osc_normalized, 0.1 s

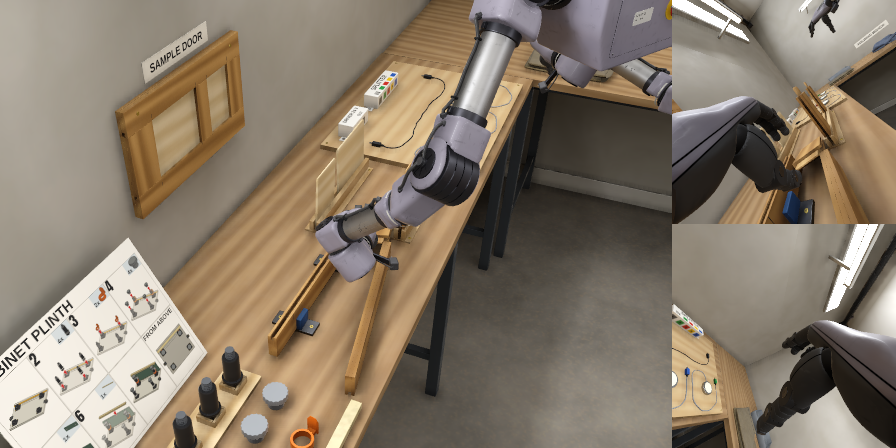R 392 -295 1224, 58 -58 -57, 76 12 64, 96, tips 15 -12 123, 26 105 124, 5 106 125, -16 106 122, -40 102 103. L 247 350 991, 45 -42 -79, -57 54 -61, 54, tips 14 -12 124, 24 -81 125, 5 -82 125, -14 -81 122, -35 -82 109. Base. Camera -801 1169 2010, 66 -46 -60, -56 -83 1

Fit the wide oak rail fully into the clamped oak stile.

[0.000, 0.000, 0.000, 0.000, 0.000, 0.000, -1.00, 0.000, 0.000, 0.000, 0.000, 0.000, 0.000, 0.000, 0.000, 0.000, 0.000, 0.000, 0.000, 0.000, 0.000, 0.000, 0.000, -0.003, 0.000, 0.000, 0.000, 0.000, -0.13, 0.000, 0.000, 0.000, 0.000, 0.000, 0.000, 0.000, 0.000, 0.000, 0.000, 0.000, 0.000, 0.000, 0.000, 0.000, 0.011, 0.017, -0.054]
